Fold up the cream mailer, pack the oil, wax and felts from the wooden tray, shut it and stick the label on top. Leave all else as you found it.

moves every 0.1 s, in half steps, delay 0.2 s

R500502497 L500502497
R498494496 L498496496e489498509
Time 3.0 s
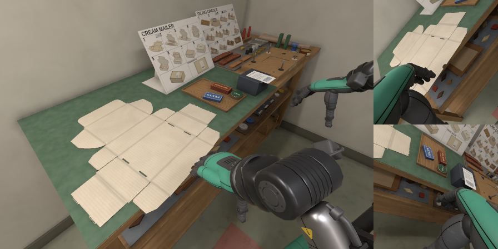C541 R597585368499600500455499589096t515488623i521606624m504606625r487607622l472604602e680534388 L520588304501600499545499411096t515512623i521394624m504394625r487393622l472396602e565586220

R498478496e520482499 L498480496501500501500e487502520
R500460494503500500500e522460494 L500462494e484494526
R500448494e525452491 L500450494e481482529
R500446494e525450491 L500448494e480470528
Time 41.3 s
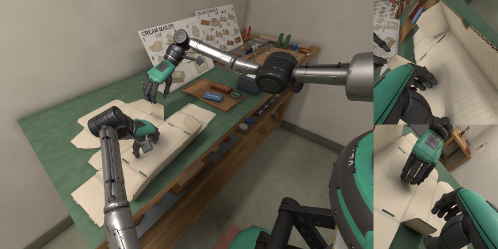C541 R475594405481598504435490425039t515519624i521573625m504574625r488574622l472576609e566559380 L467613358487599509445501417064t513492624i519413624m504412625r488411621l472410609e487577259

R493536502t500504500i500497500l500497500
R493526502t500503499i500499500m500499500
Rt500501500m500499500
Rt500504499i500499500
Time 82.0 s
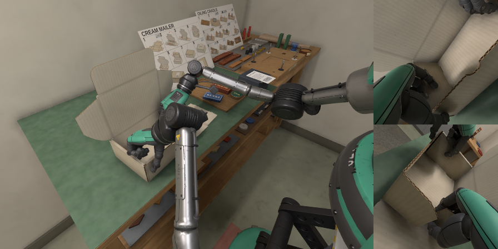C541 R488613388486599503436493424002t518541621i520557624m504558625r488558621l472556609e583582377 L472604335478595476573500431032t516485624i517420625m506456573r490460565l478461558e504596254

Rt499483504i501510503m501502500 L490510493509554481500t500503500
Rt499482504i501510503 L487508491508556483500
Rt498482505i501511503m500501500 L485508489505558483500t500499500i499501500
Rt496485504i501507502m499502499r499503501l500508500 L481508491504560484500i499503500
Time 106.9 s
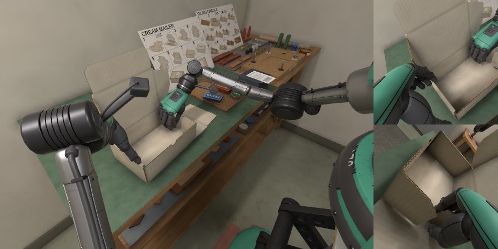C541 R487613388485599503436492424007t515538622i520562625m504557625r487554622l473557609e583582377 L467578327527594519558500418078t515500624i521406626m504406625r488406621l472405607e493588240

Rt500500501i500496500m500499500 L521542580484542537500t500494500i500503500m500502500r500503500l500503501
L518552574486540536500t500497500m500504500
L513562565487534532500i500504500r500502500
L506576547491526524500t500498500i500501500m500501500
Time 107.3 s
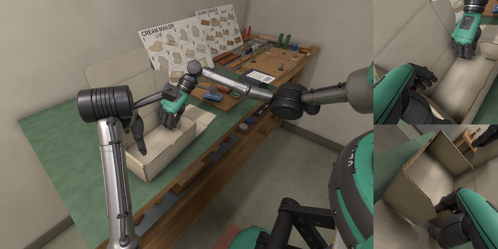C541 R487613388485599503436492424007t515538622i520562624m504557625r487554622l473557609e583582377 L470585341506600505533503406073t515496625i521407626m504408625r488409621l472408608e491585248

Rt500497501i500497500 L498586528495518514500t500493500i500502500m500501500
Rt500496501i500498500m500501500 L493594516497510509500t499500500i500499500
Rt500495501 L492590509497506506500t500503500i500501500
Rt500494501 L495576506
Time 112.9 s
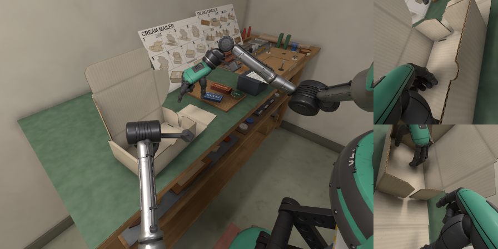C541 R506594407488599510407492465056t515498625i515595626m506543574r490540566l479539559e602584384 L472614352486599500511502401069t513497624i520413625m504413625r488411621l472409608e495589249

R511528527503512500500t500506497
R509530522503510500500t500505495i500495495
R508532518501510501500t500505497i499496498
R506532517501508501500t500505502i500494500m500500497r500500498l500500498
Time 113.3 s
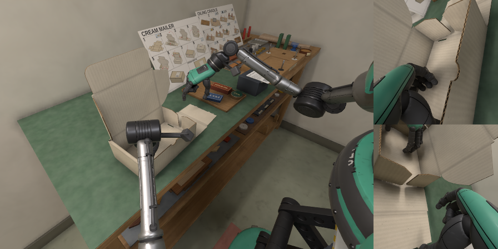C541 R510598413488598514404492475048t515504623i515590625m506544575r490540566l479539560e607585383 L472614352486599500511501401070t513498624i520414625m504412625r488411621l472409608e495589249

R505530513t500500499i500498495m500500499r500500501l501500500
R503528511501504499500t500503491i500498492r500500501
R502528510t500501492i500499492m500500501l500500501
R500530508500504500500t499503492i500497493m500500501
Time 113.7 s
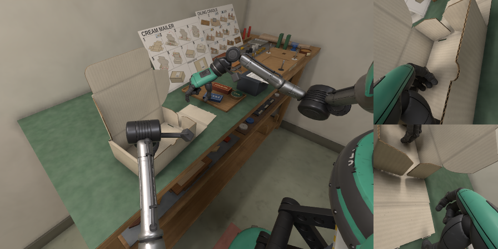C541 R512603416488598515402491480039t515509622i515583622m506544573r490540565l479539559e611587382 L472614352486599500511501401070t513498624i520414625m504412625r488411621l472409608e495589249

R502534510500504500500t500503496i500499498
R502534510t500504499i500497500m500500499r500500498l500500499
R500534508501502499500t501503496i501497496m500500501r499500500l501500500
R499536504t500501500i500498499m501500500
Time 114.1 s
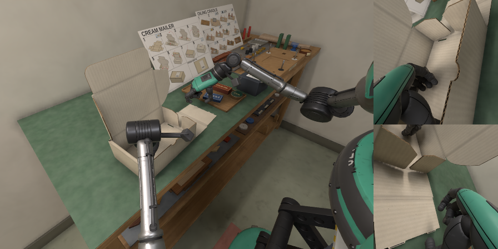C541 R513608417488598516402491482034t515513611i515581612m506543574r490540566l479539560e613588380 L472614352486599500511501401070t513498624i520414625m504412625r488411621l472409608e495589249

R496540502500502500500t500502500i500497499m500500497r500501498l500500498
R494540500t500500498i500500498m499500500r501500500l499500500
R494534500t500499500i500500499m500500501l501500500
R493524502t500502500i500498499m500500498r500500498l501501498
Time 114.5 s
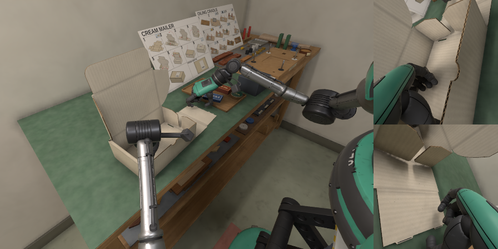C541 R514614418489598517402491484030t515516610i515578611m507544573r490540565l479539559e614590379 L472614352486599500511501401070t513498624i520413625m504412625r488411621l472409608e495589249

Rt500499500i500501500m500500501r499500501l500500501
Rt500502500i500499499m500500501r499500500l500500501
R494514503t500503500i500498499m500500498r500501498l500500498
Rt501503500r500500497l501500497 L494544495
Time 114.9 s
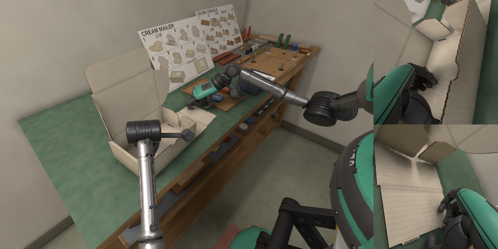C541 R514617417488598517402491484029t515516608i516576609m506543572r490540564l479539558e614590378 L472614352486599499511501401070t513497624i520413625m504412625r488411621l472409608e495589249

R493514499t500500499i500502499m500500499r500500499l501500500
R489514495t501498499m500500503r500500502l500500502
R484512491r500500502
R483512489t502498500r500500502l500500502
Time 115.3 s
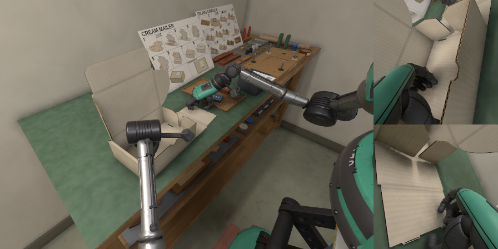C541 R514618417489598517402491484027t515517607i516575608m506543571r490540563l479539557e614590378 L472614352486599499511501401070t513498624i520413625m504412625r488411621l472409608e495589249

R486512492t503498500
Rt503499500r500500501
Rt504500500
Lt502496501
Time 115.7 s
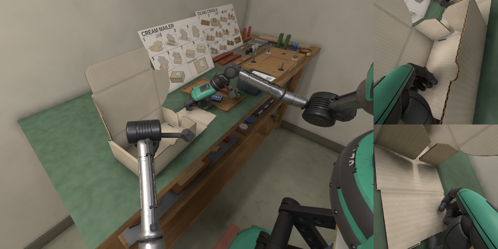C541 R513618416489598518402491484031t513515607i516578607m506543574r490540566l479539560e613591378 L472614352486599499511501401070t513498624i520413625m504412625r488411621l472409608e495589249

Rt505501500
Lt502495501
Rt506501499 Lt502493500i501501501m500501500
R493510496494500503500 Lt502491500i501502501
R493506499488500507500t506501499
R494502500479502513500t507501499 Lt502493501i501501501
R494498500475502518500 Lt502494501
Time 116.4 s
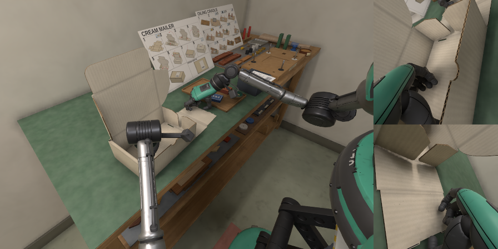C541 R513618416487598516402490484031t514515607i516578607m506543574r490540566l479539560e613591378 L472614352486599500511501401069t513498624i520413625m504413625r488411621l472409608e495589249

R494494500471502522500 Lt502495501i501500500
R496490499468500525500t506501499
R494486497471500522500 Lm500499500
R493482496476500516500t506501499 Lt502496501i501499501
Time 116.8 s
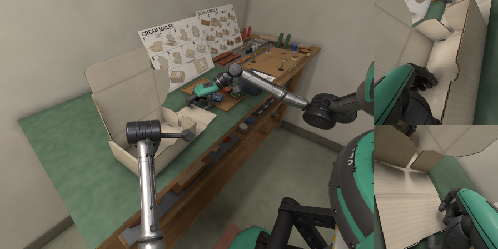C541 R513616416474597499404474487030t516515607i516578607m506543574r490540566l479539560e614592376 L472614352486599500511501401070t513498624i520414625m504413625r488411621l472409608e495590249

R490480493485500510500t506501499
R488478492
R484474488496502502500t503501499 Lt502494500
R481470485t503500499 Lt502491500i501501500m500501500
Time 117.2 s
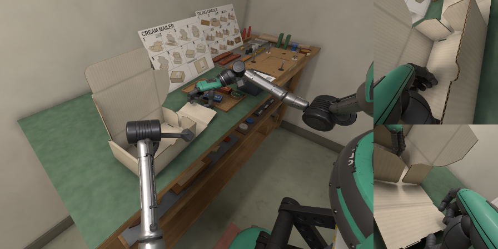C541 R512611416464592487408462491029t518516607i516578607m506543574r490540566l479539560e614593375 L472614352486599500511501401070t513498624i520414625m504412625r488411621l472409608e495589249

R478466479t502500499 Lt502490500m500502500
R477464478 Lt502492501m500501500
R475466477499500499500 Lt502494501i501501501
R474470475t501499500 Lt502495501
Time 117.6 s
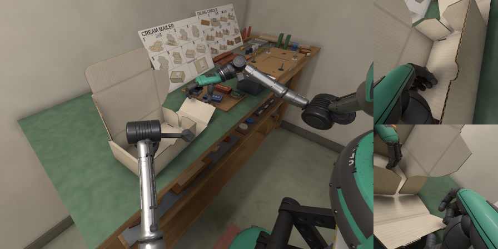C541 R510603413463592486408462492029t518517607i516578607m506543574r490540566l479539560e613592376 L472614352486599500511501401069t513497624i520413625m504413625r488411621l472409608e495589249

R469474471500498500500 Li501500501m500499500
R469478468500496500500t500498500 Lt502496501
R468480464503490500500t499499500
R466480463506484503500
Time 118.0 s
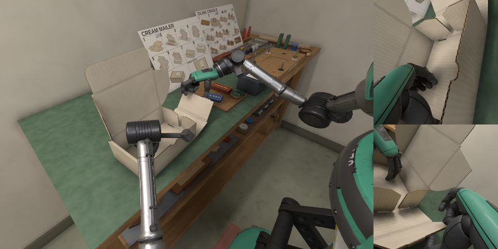C541 R506596407463592486408462491029t519516607i516578607m506543574r490540566l479539560e611591377 L472614352486599500511501401069t513498624i520413625m504413625r488411621l472409608e495589249

R463480457507478504500t499500499
R463478455509476503500t499500499 Lt502495500
R462480450509474503500 Lt502494500i501500500
R459482448509474503500
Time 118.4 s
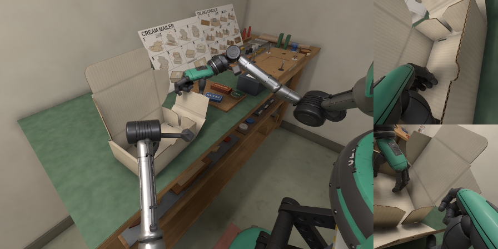C541 R500591399463592485411461478030t517516607i516578607m506543574r490540566l479539560e606590378 L472614352486599500511501401069t513498624i520414625m504413625r488411621l472409608e495589249

R457488446509474503500 Lt502495501
R456492445509474503500
R456500442509476503500 Lt502496501i501500501
R456508442507478504500
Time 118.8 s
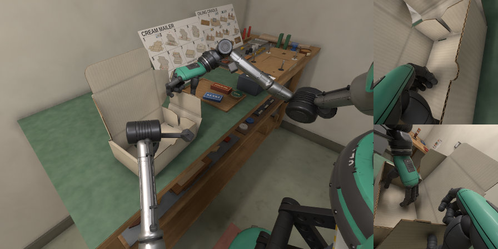C541 R493585388465592486417462459030t515516607i516578607m506544575r490540566l479539560e598587379 L472614352486599499511501401070t513498624i520413625m504413625r488411621l472409608e495589249

R457514449504484501500 Lt502496501
R462520456m500498499
R472518474
Rt501499500
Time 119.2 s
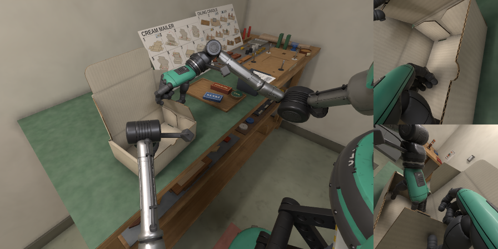C541 R485585377465593486424463446030t515516607i516578607m506544574r490540566l479539560e590586378 L472614352486599500511501401069t513498624i520413625m504413625r488411621l472409608e495589249

R506502520m500501500 Lt502494500i501500500
R527496547m500501500
R542494567
R546496571 Lt502495501
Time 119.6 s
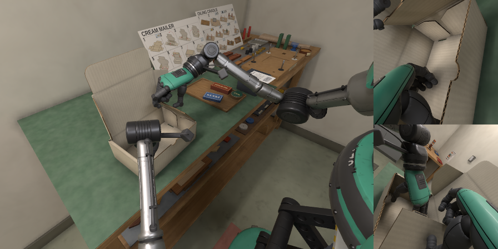C541 R485585377465593485424463446030t516516607i516578607m506543574r490540566l479539560e589586377 L472614352486599500511501401069t513497624i520413625m504413625r488411621l472409608e495589249

R548504572t499500500 Lt502496501
R548510572 Li501500501
R549510573 Lt502496501
R552502576
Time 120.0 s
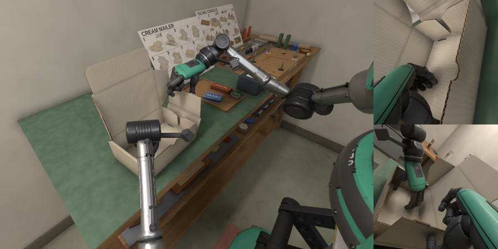C541 R496583390465592485424462447031t516515607i516578607m506544574r490540566l479539560e596585381 L472614352486599499511501401070t513498624i520413624m504413625r488411621l472409608e495589249

R554500580 Lt502497501
R555504582501502496500
R555512585505504491500
R555516585508506488500 Lt502495500
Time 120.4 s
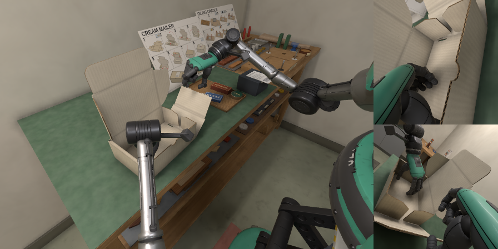C541 R508583405465592485424462447031t516515607i516578607m506544574r490540566l479539560e602582385 L472614352486599500511501401069t513498624i520413625m504413625r488411621l472409608e495589249

R539516564 Lt502493500i501501500m500501500
R515512531
R499508507500500497500 Lt502494501i501501501
R493506502 Lt502495501i501501501m500499500
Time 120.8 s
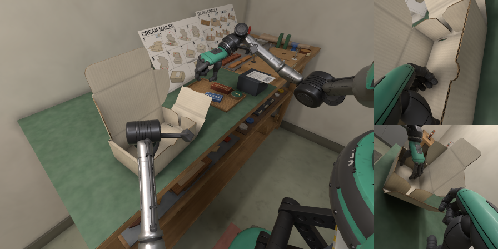C541 R519585419469594489421468448031t516515607i516578607m506544574r490540566l479539560e607578389 L472614352486599500511501401069t513498624i520413625m504413625r488411621l472409608e495589249

Lt502496501i501500501
Rt501500502i500502503
Rt502495510i498509512
Rt499486515i498524514
Rt496477513i500523511
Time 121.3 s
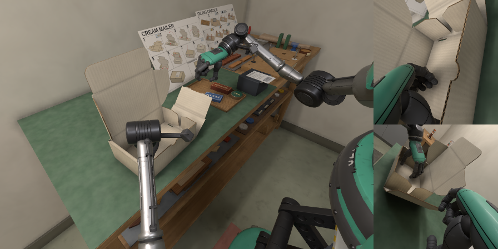C541 R519585419470595490421469448031t516515608i516579608m506544574r490540566l479539560e608578389 L472614352486599500511501401070t513498624i520413625m504412625r488411621l472409608e495589249

Rt498479505i501513504
Rt501488500i501500501
Rt501496499i501500500
Rt500498500
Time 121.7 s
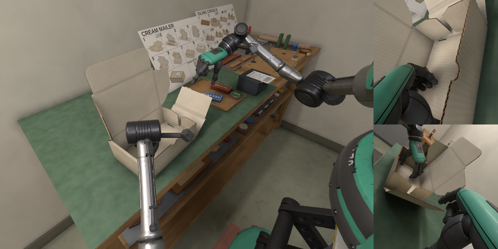C541 R519585419470595490421469448067t514493624i515606624m506544574r490540566l479539560e607578389 L472614352486599500511501401070t513498624i520413625m504412625r488411621l472409608e495589249

hold
Rt500502501i500501500
R497508500
R501510499499500501500t500505501i499498500
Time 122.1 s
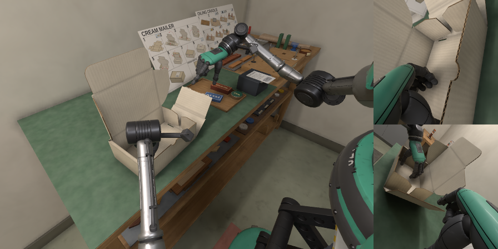C541 R519585419470595490421469448070t515488623i516603625m506544574r490540566l479539560e607578389 L472614352486599500511501401070t513498624i520413625m504412625r488411621l472409608e495589249

R503512497t500507502i499495501l500500499 Lt502496500
R501510499499500501500t500502500i500497500l500499500
R500510497499500501500t500501500i500498500l501500500
R503510497497500503500t500503500i500494501m500500499r500500499l500500499 Lt502497501
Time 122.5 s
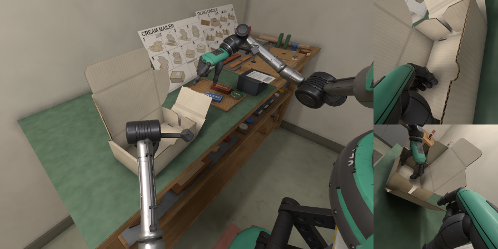C541 R520585418469594489421468448064t515493624i515600625m506544574r490540566l479539560e609579388 L472614352486599500511501401070t513498624i520413625m504412625r488411621l472409608e495589249

R503512497t500501500i500497500m500500501r500499500l500501500
R501512499499500501500t500504500i500496500r500500501
R500510497499500501500m500500501r500500501l500500501
R501510496t500503500i500496500
